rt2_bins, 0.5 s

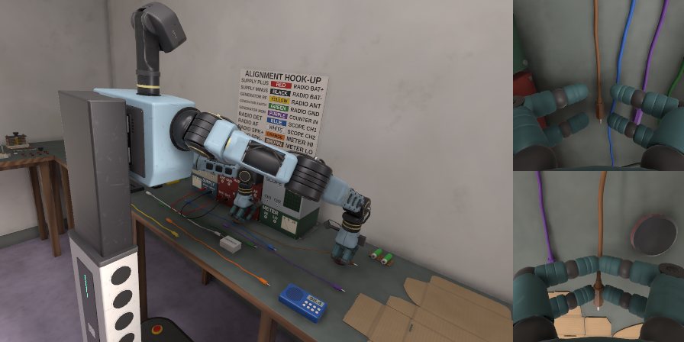R 437 -539 831, 0 1 -100, 100 2 0, 0, tips 19 -5 107, 19 6 107, -19 11 107, -19 -11 107. L 426 -92 803, 0 1 -100, -100 -1 0, 19, tips 19 18 109, 19 -18 109, -19 -18 109, -19 17 109. Base. Camera -402 -761 1403, 76 57 -32, 62 -78 10

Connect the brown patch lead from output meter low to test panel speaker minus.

0 128 128 128 128 128 128 255 128 128 128 128 128 128 128 128 128 128 128 128 129 131 110 126 128 142 228 128 124 125 128 134 125 128 133 125 128 123 125 128 128 128
